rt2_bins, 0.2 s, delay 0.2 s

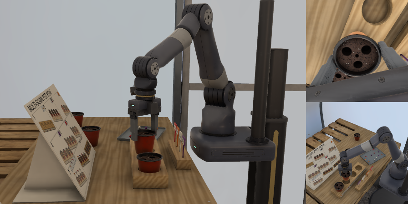R 408 345 120, 1 0 -100, -76 -65 0, 80. Base. Camera 501 1541 447, -10 -98 -18, -100 10 2

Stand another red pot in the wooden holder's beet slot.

0 128 128 128 128 128 128 83 128 128 128
